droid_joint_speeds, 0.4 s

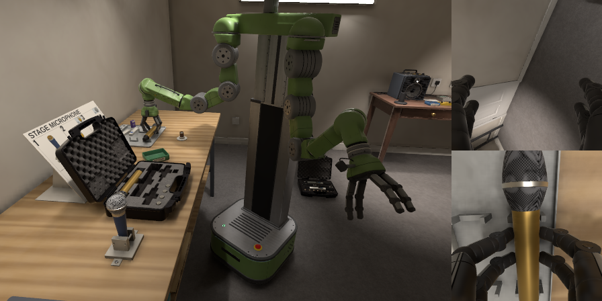R joints 61 -8 58 58 53 -139 -134, 289 -574 38, 0 0 -100, -59 81 0, 26, tips 18 -21 146, 18 21 146, -18 21 146, -18 -20 146. L joints 52 10 6 120 145 110 155, 408 611 174, 45 56 -70, -28 -65 -71, 126, tips 18 74 147, 18 -74 147, -18 -74 147, -18 74 147. Torso joints 646. Base. Camera 1061 648 590, -69 -58 -44, -66 76 3

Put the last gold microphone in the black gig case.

[-0.07, -0.17, 0.62, -0.25, 0.33, -0.42, 0.40, 0.92, 0.000, -0.003, 0.002, 0.000, 0.003, 0.003, 0.000, 0.003, 0.003, 0.000, 0.000, 0.003, 0.00, 0.02, -0.03, 0.01, 0.00, 0.00, 0.00, 0.00, 0.000, 0.000, 0.000, 0.000, 0.000, 0.000, 0.000, 0.000, 0.000, 0.000, 0.000, 0.000, 0.000, 0.000, 0.000, 0.000]
